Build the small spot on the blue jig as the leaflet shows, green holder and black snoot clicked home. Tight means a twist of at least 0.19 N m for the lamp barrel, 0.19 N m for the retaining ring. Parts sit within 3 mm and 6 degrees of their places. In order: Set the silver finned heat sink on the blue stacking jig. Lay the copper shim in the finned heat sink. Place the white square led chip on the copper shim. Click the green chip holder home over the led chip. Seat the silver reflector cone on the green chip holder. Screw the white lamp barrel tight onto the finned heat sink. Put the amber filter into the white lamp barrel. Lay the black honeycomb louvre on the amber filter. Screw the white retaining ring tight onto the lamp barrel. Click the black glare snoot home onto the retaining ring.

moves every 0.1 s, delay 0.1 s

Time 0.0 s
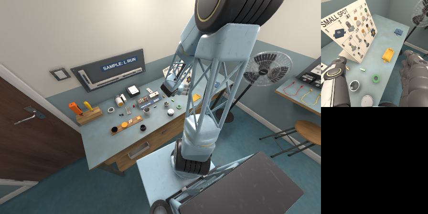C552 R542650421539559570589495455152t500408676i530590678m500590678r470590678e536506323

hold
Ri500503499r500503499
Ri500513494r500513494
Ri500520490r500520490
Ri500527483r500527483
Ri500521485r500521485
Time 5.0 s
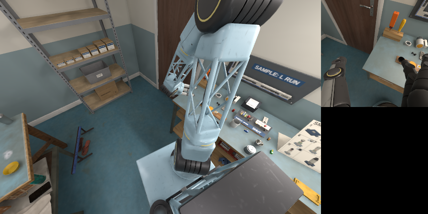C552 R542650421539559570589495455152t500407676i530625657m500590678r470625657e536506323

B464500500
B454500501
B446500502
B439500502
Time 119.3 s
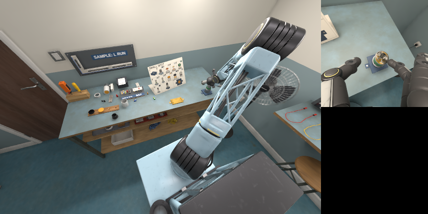C552 R621676465511577562599490495075t500450675i530617664m500548678r470622659e589535350

R445491489491479486500i500505496
R443494490492479487500
R441496491492479487500i500506495e484489493
R442496490492479487500i500505496e494492491
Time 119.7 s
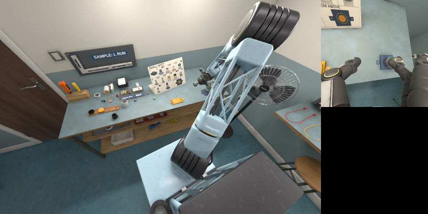C552 R598672460510582556592471526075t500449675i530619662m500548678r470622659e576527348

R444497489492478488500i500505496e499495492
R444497490492478488500e499496495
R442499490492478489500e499498498
R443498490492478489500
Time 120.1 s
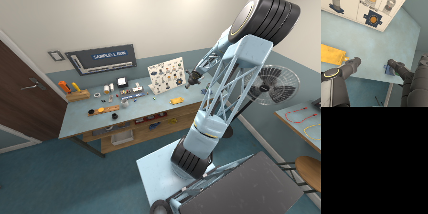C552 R573670456509586550572460557075t500449675i530623658m500548678r470622659e572523345

R444499489492477490500i500502498
R443499490492477490500e496502505
R443500490492477491500e497504508
R444501490492477491500e495505511
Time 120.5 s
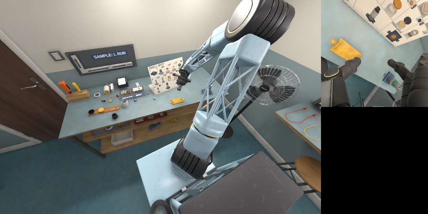C552 R550669451508590543542458580075t500449675i530623659m500548678r470622659e569523346

R444501490493477491500i500503497e494507513
R443502490493477492500
R444502490493476492500
R444503490493476493500e492511520
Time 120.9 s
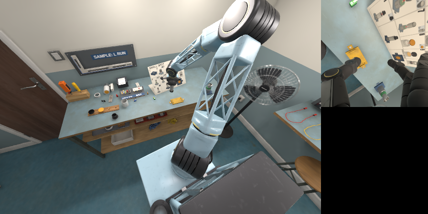C552 R526670447507593536507464593075t500449675i530623659m500548678r470622659e566525351

R444503490493476493500e492514522
R444504490493476493500e490516524
R444505490493476494500e487517525
R444505490493476495500e486519525
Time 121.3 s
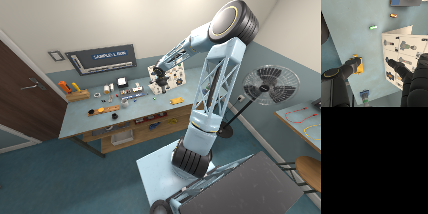C552 R502671442506596528469475592075t500449675i530622659m500548678r470622659e561530360

R444505490494476495500e484521526
R444506490494475495500e482522527
R444507490494475496500e480523527
R444508490494476497500e478525527
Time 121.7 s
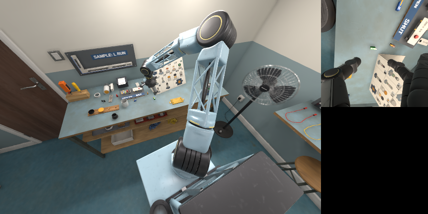C552 R478673438505598521437487576075t500449675i530622659m500548678r470622659e554539371

R445509490494476497500e476527526
R444508490494475497500e474528525
R444509490495475498500e472529524
R445510490495475499500e470530522
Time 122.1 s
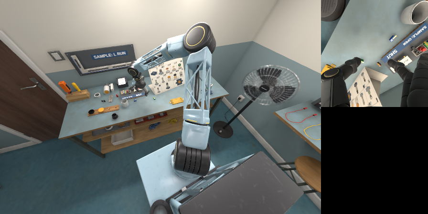C552 R454677433503599513413496549075t500449675i530622659m500548678r470622659e543550383

R446512490495475499500e468532521
R445512490495475499500e466534519
R445513490495476500500e464534517
R448515490495477500500e464534514
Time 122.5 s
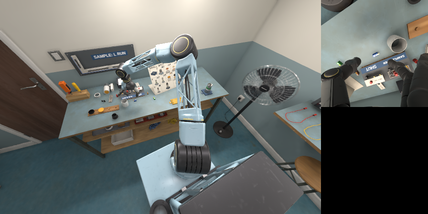C552 R431682429502600506401501514075t500449675i530622659m500548678r470622659e530564391

R458512492496481500500e469528510
R470509494498486501500e478520506
R484504497499493501500
R495501499500498501500
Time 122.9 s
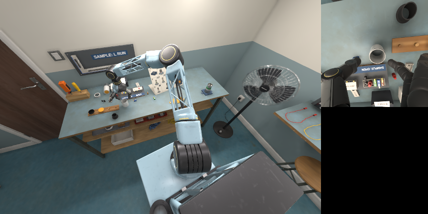C552 R413687425501600500401501485075t500449675i530622659m500548678r470622659e517576396

hold
R501500500
hold
hold
